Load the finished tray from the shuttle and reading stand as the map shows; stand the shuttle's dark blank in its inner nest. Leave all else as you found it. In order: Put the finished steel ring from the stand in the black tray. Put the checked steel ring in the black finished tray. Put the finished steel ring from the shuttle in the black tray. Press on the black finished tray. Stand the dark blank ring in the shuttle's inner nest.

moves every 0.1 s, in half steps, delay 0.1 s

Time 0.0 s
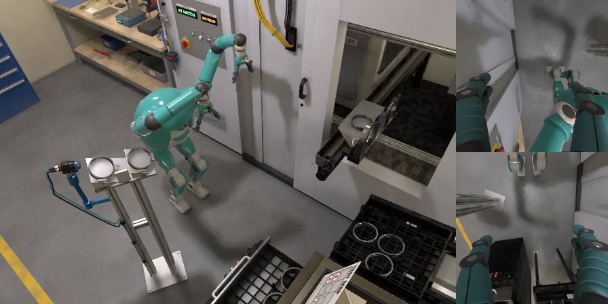C545 R440819625500600499573500568126t500425646i512574647m488574647e375784595 L492801709499600500427499431126t500575645i512426647m488426647e455779762

hold
R500496500 L500496500
R500488500e513510491 L500488502e500490502
R498476502e519510487 L498476502e500478504
R498464500e519496491 L498464500e498466504
R498456500498500500500e516486499 L500456500e496458500
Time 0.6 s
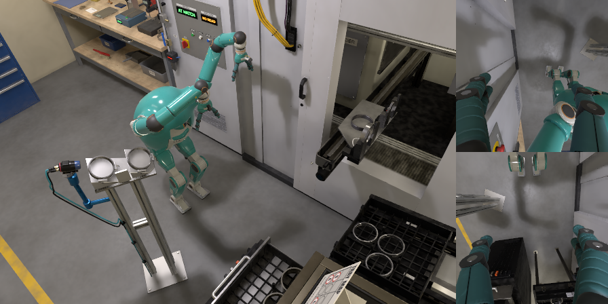C545 R439813626500600500573500568126t500425646i512574647m488574647e378785593 L492796709499600500427499431126t500575645i512426647m488426647e455774762

R500448502e516480505 L500446502498500498500e496454498
R500448502e511474507 L498448502e496456498
R500454502e506470506 L498456502e498458500
R500458500e500464506 L500458500e500458500
R500458500e497460508 L500456500e500458502
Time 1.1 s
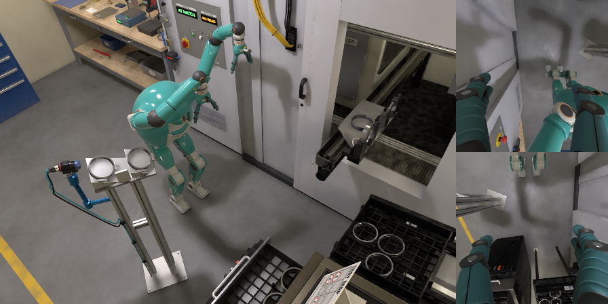C545 R439800626501600499573500568126t500425646i512574647m488574647e381777595 L492782709500600499427500431126t500575645i512426647m488426647e454762762

R498456502498500500500e495456508 L498456502e500458504
R498454502498500498500e493454509 L498456502e502456506
R498452502e493452511 L498454502e500454504
R498452502e493452513 L498454500498500500500e498452504
R500456500e493454513 L500456500e496454506
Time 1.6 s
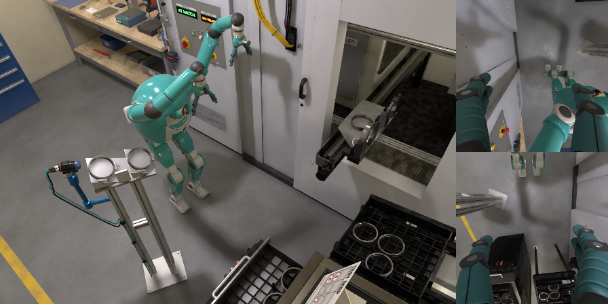C545 R439787626502600498573500568126t500425646i512574647m488574647e379764598 L491769710500600499427499431126t500575645i512426647m488426647e453749763

R500460500e493458513 L500458502e494452506
R500460502e493458515 L498458502e492450505
R498458500e490458519 L498458500e488448503
R498460500e490460521 L500460500e486446499
R500466498e490464525 L502466498e484448497
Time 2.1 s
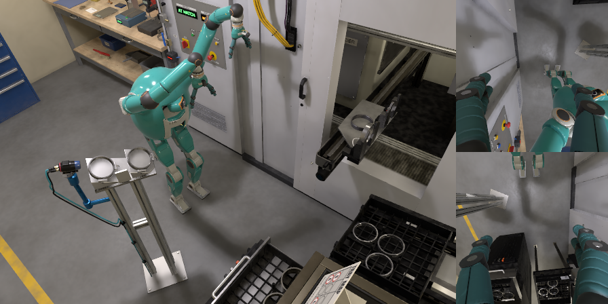C545 R439775627502600498573500568126t500425646i512574647m488574647e376752603 L491758710500600498427499431126t500575645i512426647m488426647e451735763

R504476496e490468527 L504476494500500500500e484450495
R506490494502500502500e490478525 L507488493502500502500e489460491
R504502494 L509500493502500502500
R504510494502500502500 L507506493
hold
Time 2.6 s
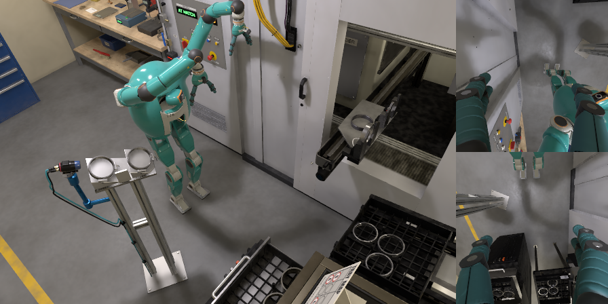C545 R440774625499600500573500568126t500425646i512574647m488574647e375749607 L493756709499600500427499431126t500575645i512426647m488426647e449727760

hold
hold
hold
R500498500
hold
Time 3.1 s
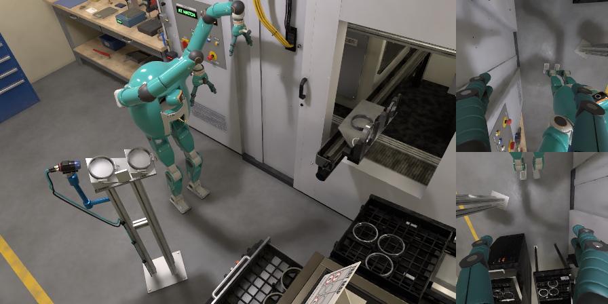C545 R440773625500600500573500568126t500425646i512574647m488574647e375748607 L492755709499600499427499431126t500575645i512426647m488426647e449727761

hold
hold
hold
hold
B502499495
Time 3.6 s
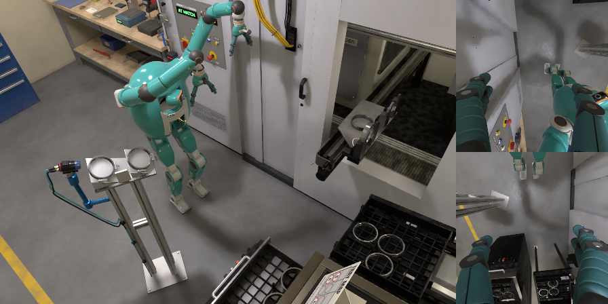C545 R440773625500600499573500568126t500425646i512574647m488574647e375748607 L492755709499600499427499431126t500575645i512426647m488426647e449727761

B506498486
B511496473
L502500496502500500500 B517494461
B521492451
B525490443
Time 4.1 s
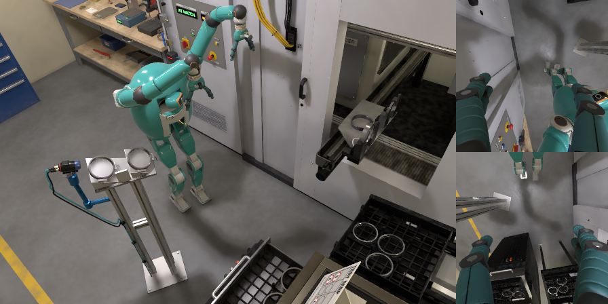C545 R433773610500600499580500560126t500425646i512574647m488574647e367748600 L495755687499600500420499440126t500575645i512426647m488426647e457727743

B528489435
B530488429
B531487425
B532487423
B532487424
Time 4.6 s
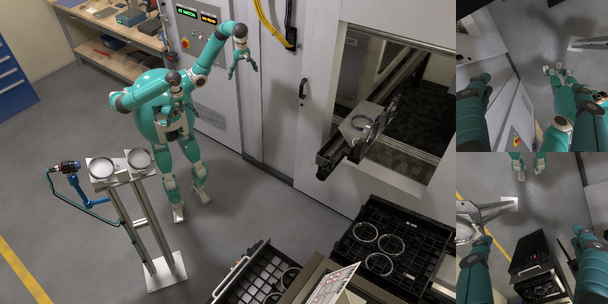C545 R411773577500600499593500536126t500425646i512574647m488574647e344748585 L492755634499600501407499464126t500575645i512426647m488426647e470727699

B531487426
B529488430
B527489435
B524490443
B520492453
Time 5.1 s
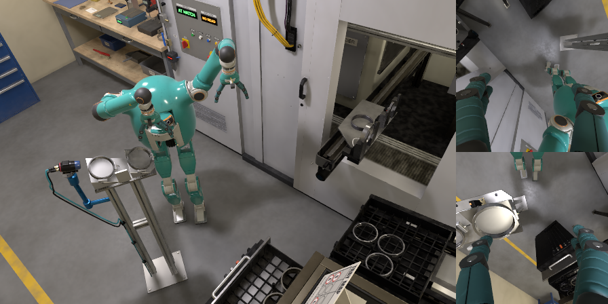C545 R383773552500600500599500511126t500425646i512574647m488574647e320748577 L475755587499600501401500489126t500575645i512426647m488426647e471727655

B515494463
B511496474
B506498487
hold
hold
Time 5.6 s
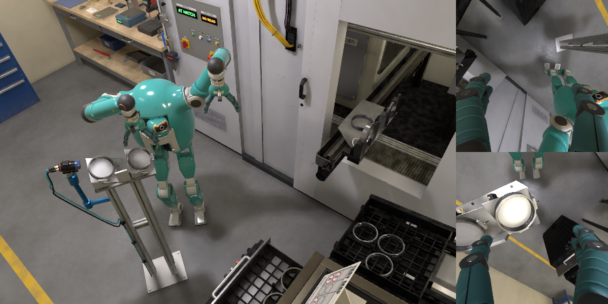C545 R372773546500600500600500502126t500425646i512574647m488574647e312748576 L467755573500600501400500497126t500575645i512426647m488426647e468727641

hold
hold
hold
hold
R498500500500504500500
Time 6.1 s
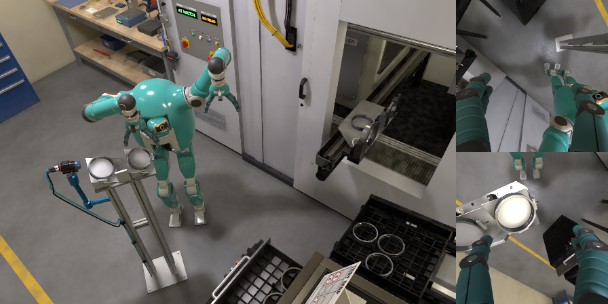C545 R372773546500600500600500503126t500425646i512574647m488574647e312748576 L467755573499600501400499497126t500575645i512426647m488426647e469727641

R492500497500512502500
R483504493500524506500e494490506
R473506488499536510500e489484509
R465504487497548510500e483482511
R455506484497560512500e481482511
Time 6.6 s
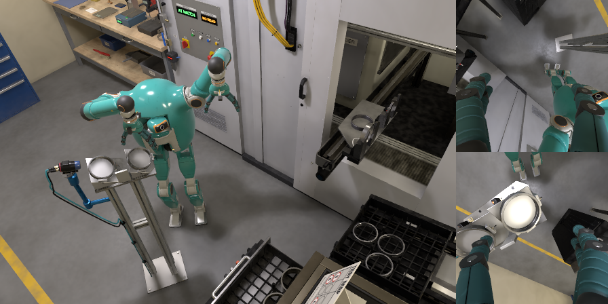C545 R366774544494600500597506475126t500425646i512574647m488574647e310746577 L467755574499600501400499497126t500575645i512426647m488426647e469727641

R445502482495568514500e481476515
R435506479495576514500e477478514
R429502480493582513500e475476516
R423502480491588515500e474476518
R419500481491588515500e472476522
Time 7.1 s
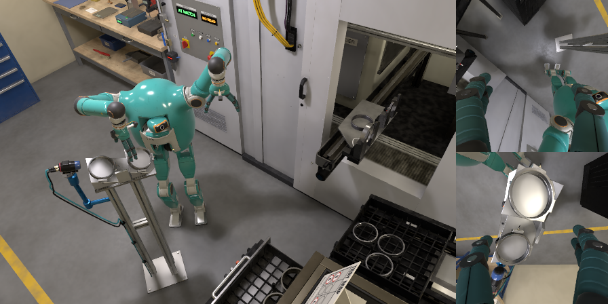C545 R348775538481598503553513416126t500425646i512574647m488574647e303739582 L467755574499600500400499497126t500575645i512426647m488426647e468727641

R419500485491586513500e470478522
R421496490489584511500e470480518
R424496492489578511500e473484516
R432496495491570511500e476486518
R440496497491560509500e483484515
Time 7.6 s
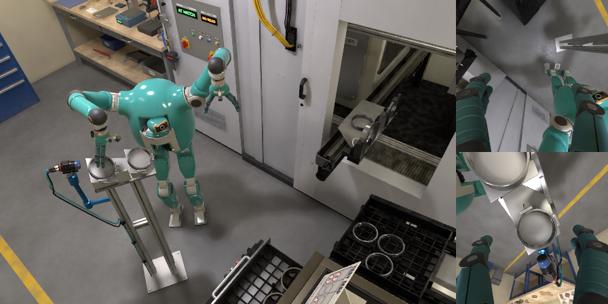C545 R327774535476596511479506402126t500425646i512574647m488574647e296734586 L467755574499600500400499497126t500575645i512426647m488426647e469727641

R452496500493548507500e485488513
R464496501496536506500e487492513
R478500500496522504500
R492500499498510500500
R498500500500502500500
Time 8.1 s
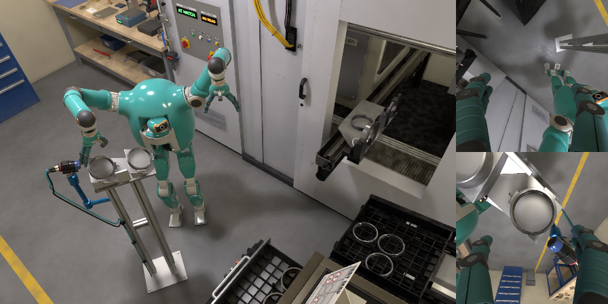C545 R319774535476596513451500413126t500425646i512574647m488574647e293732589 L467755574499600500400499497126t500575645i512426647m488426647e469727641

hold
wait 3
L502500502
L504498506498502504500
L503498508498504506500
L505498512498506506500e511504515
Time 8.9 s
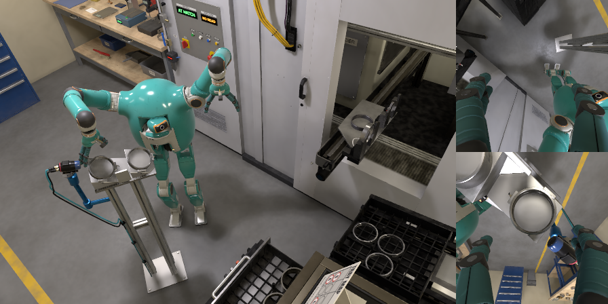C545 R318774535476596514451500413126t500425646i512574647m488574647e292732589 L467754574498600499400498498126t500575645i512426647m488426647e470728643

L507498515495508508500e512504521
L507496517493512511500e518508524
L507498519493512513500e522514524
L506500521493514513500e526518526
L506502521491518515500e528520526
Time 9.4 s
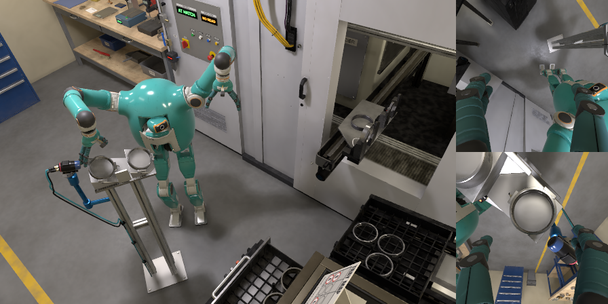C545 R318774535476596514451500413126t500425646i512574647m488574647e292732589 L469754579488599494401488508126t500575645i512426647m488426647e475731649

L504500522489520517500e530524528
L502504522489522517500e532528525
L498506522488524519500e534532523
L494506520488528521500e534534521
L491508517486530521500e537538515
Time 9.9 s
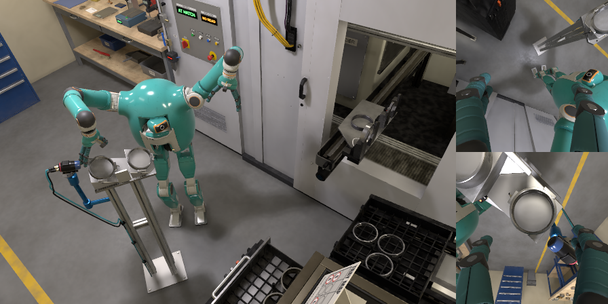C545 R318774535476596514451500413126t500425646i512574647m488574647e292732589 L469755584472595488407476527126t500575645i512426647m488426647e482737655

L487510515484534521500e537544509
L479510512484536523500e536546503
L473510512484540523500e533546495
L465506511482544523500e531546490
L459506509482544521500e530546480
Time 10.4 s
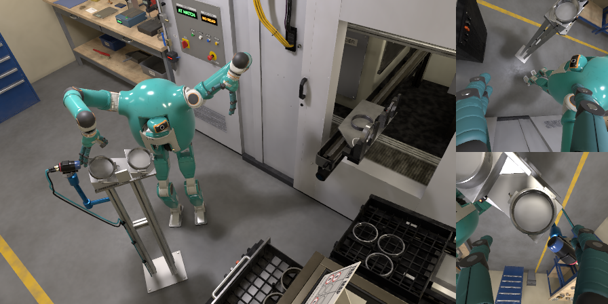C545 R319774535476596514451500413126t500425646i512574647m488574647e292732589 L462757588447584488431465564126t500575645i512426647m488426647e494752656

L453504508480546520500e526544472
L449502506480548520500e523544462
L448500500480548520500
L444496492480546520500e513536439
L440498477482544521500e508538422
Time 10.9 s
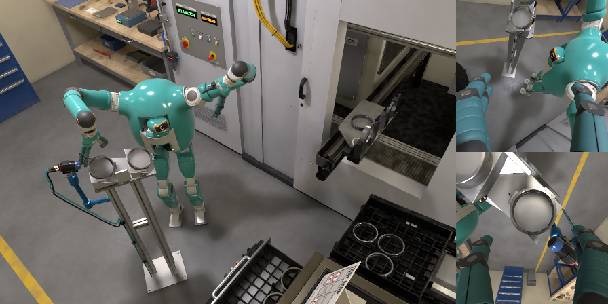C545 R318774535476596514451500413126t500425646i512574647m488574647e292732589 L448757589429571501473471592126t500575645i512426647m488426647e500763645

L435496457484540521500e497532407
L431498438486534521500e486520401
R500502498 L424504428491528517500e473514391
L418508425493524511500e462506397
L412514425494520506500e452500400
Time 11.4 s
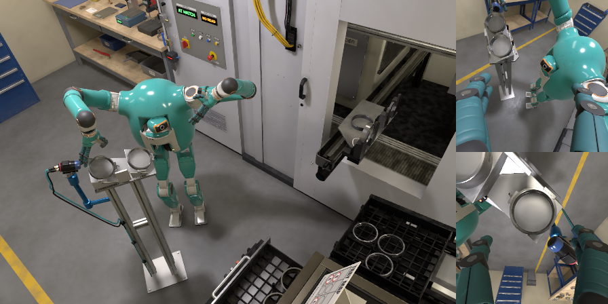C545 R319774535476596514451500413126t500425646i512574647m488574647e293732589 L429757575421559519510481598126t500575645i512426647m488426647e495768616

L405516430492518501500e445490411
L401522438492518497500e438484419
L398526448490518495500e434480426
L397528456489516491500e431476436
L401528464487516489500e430472446
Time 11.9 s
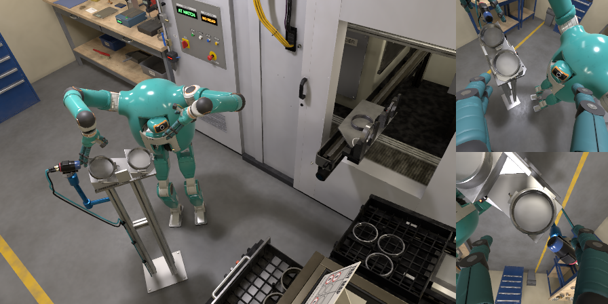C545 R319774535475596514451500413126t500425646i512574647m488574647e293732589 L405762559426561529526487596126t500575645i512426647m488426647e481765597

L406528472487514489500e429472454
L413528479487514487500e431474462
L419524485485512487500e434470471
L427530488487512487500e438474475
L437524489487510487500e441476481
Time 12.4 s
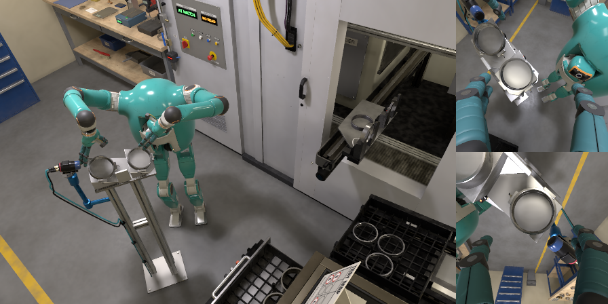C545 R319774535476596514451500413126t500425646i512574647m488574647e293732589 L378771552440574531540495591126t500575645i512426647m488426647e458756584

L446520494487508487500e449478488
L454520496489508489500e456480493
L462518497491506491500e462484493
L470512496493504493500e470488496
L480508496494504496500e478490498
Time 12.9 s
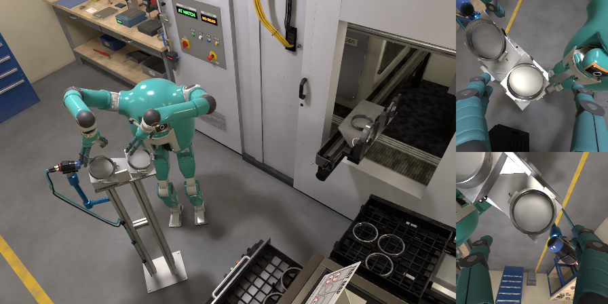C545 R319774535476596514451500413126t500425646i512574647m488574647e293732589 L365776550451583527547499588126t500575645i512426647m488426647e446751581

L488508499496502496500
L494502502
hold
hold
hold
hold
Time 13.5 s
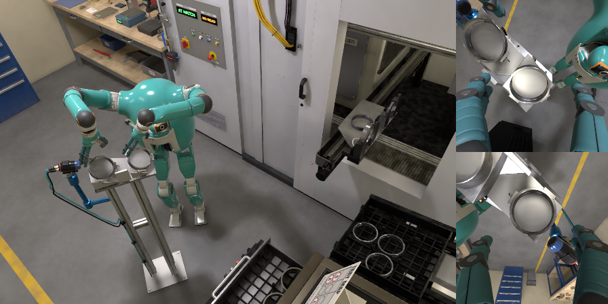C545 R319774535476596514451500413126t500425646i512574647m488574647e293732589 L362778550453585526548500588126t500575645i512426647m488426647e444750581

R500530498 L496530498
R498560496 L492560495500500502500
R498580494 L493580493502498502500
R498582496e479518490 L494582494e519532491
R500572498e485516491 L496574498
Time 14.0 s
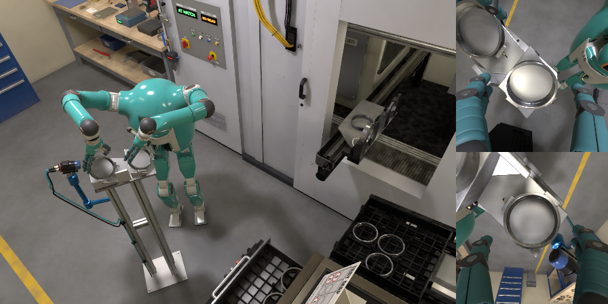C545 R318787534476596514452500413126t500425646i512574647m488574647e289735587 L361791549452584526548500588126t500575645i512426647m488426647e447756579

R500554500e488512495 L498556502
R500528502 L500532500
hold
R500502500
Rt500504500i500496500m500496500 Lt500496500i500504500m500504500
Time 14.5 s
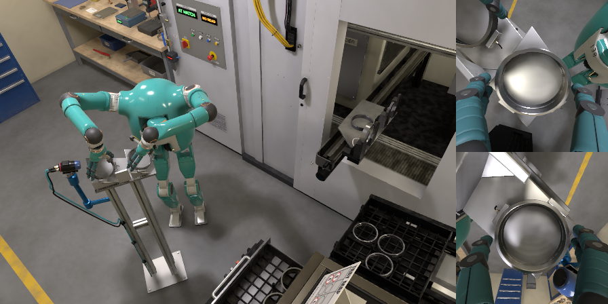C545 R318797534476596514452500413126t500425646i512574647m488574647e287738586 L361801549452584526548500588126t500575645i512426647m488426647e449761578

Rt500512500i500488500m500488500 Lt500488500i500512500m500512500
Lt500488500i500512500m500512500
Rt500503501i500498501m500498501 Lt500497501i500502501m500502501
Rt500514504i500491503m500491503 Lt500486504i500507503m500508503
Rt500531504i500478504m500478504 Lt500470505i500520505m500521505
Rt500540502i500470503m500470503 Lt500460503i500528504m500529504
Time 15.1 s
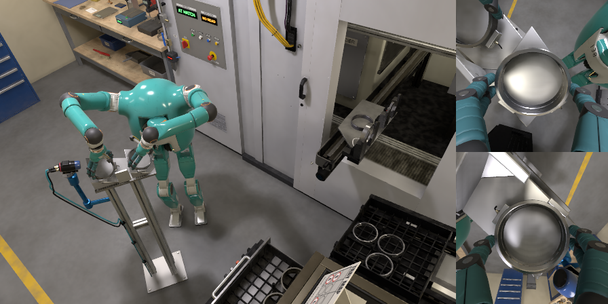C545 R319797534476596514452500413114t500434647i512565648m488565648e287738586 L361801549452584526548500588114t500567647i512436648m488435648e449760578

Rm500470503
Rt500540500i500468502m500468502 Lt500459500i500529502m500530502
L498502500i500529501
hold
Lt500460500
hold
R500492496 L502488496
R504476494 L509464493498498500500
R516464499498500496500 L519448489494488498500
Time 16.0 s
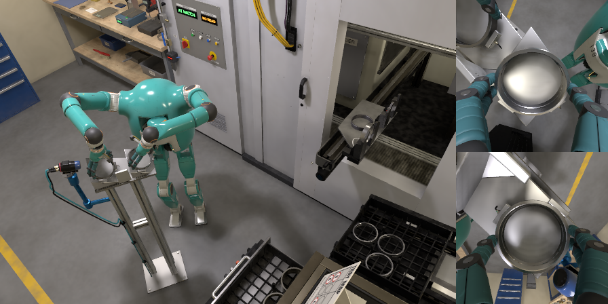C545 R318796534476596514451501413112t500435647i512564648m488564648e287738585 L361800548453584526548500588112t500565647i512436648m488436648e449759578

R531464513495500488500 L529450492487472493500
R536460527491498481500 L534446499481464482500
R531442539484494477500 L531430511480466470500
R517430535480492478500 L516418523487486465500e463420535
R504428524479494486500e466470547 L497418536495514461500
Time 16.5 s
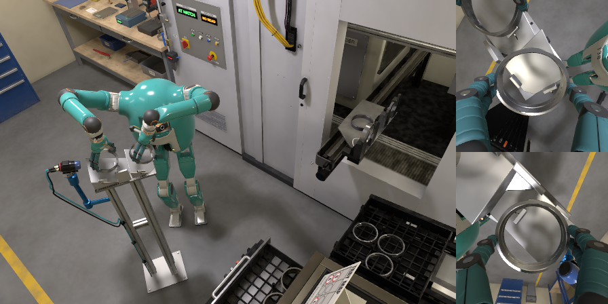C545 R326784539490599504454499411112t500435647i512564648m488564648e280732594 L369783548464593503525507597112t500565647i512436648m488436648e450743588

R497438514483494493500e481476537 L487432537503528466500
R495448508488496497500e490482527 L485450531504528476500
R496474502494498500500e493494513 L492476519505520486500
R498488500e498498504
Re502496504 L500492502
